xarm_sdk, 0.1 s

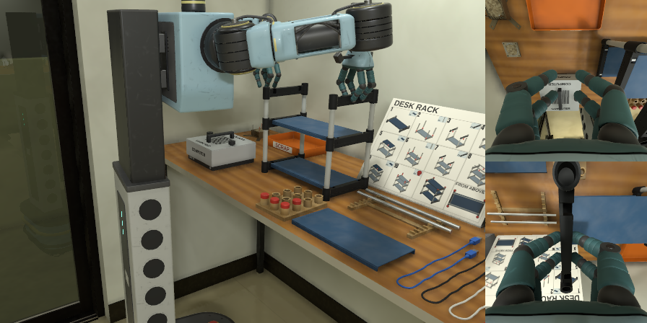R 498 -102 1084, 1 2 -100, -18 98 2, 10, tips 19 -13 130, 19 13 130, -19 13 130, -19 -13 130. L 458 361 1058, 0 0 -100, 16 -99 1, 25, tips 19 21 131, 19 -21 131, -19 -21 131, -19 21 131. Base. Camera -323 -1116 1297, 40 86 -31, 91 -42 1
right.set_servo_cartesian([498.2, -102.2, 1083.9, 178.7, 0.6, -169.9])
right.set_gripper_position(74)
right.move_thumb(18.6, -12.6, 130.0)
right.move_index(18.6, 13.3, 130.3)
right.move_middle(-18.6, 13.1, 130.0)
right.move_ring(-18.6, -13.0, 129.7)
left.set_servo_cartesian([458.0, 360.8, 1058.1, 179.7, -0.1, 9.1])
left.set_gripper_position(191)
left.move_thumb(18.6, 20.7, 130.8)
left.move_index(18.6, -20.6, 130.8)
left.move_middle(-18.6, -20.9, 130.9)
left.move_ring(-18.6, 20.6, 131.1)
base.move(0.0, 0.0, 0.0)

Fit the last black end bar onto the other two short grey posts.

right.set_servo_cartesian([498.4, -101.6, 1076.3, 178.3, 0.6, -170.0])
right.set_gripper_position(0)
right.move_thumb(18.6, 2.3, 123.1)
right.move_index(18.6, -12.6, 116.3)
right.move_middle(-18.6, -10.8, 117.1)
right.move_ring(-18.6, 10.0, 117.8)
left.set_servo_cartesian([458.0, 360.5, 1058.1, 179.7, -0.1, 9.1])
left.set_gripper_position(188)
left.move_thumb(18.6, 20.8, 130.8)
left.move_index(18.6, -20.7, 130.8)
left.move_middle(-18.6, -20.6, 131.3)
left.move_ring(-18.6, 20.4, 130.6)
base.move(-0.1, -0.2, 0.0)
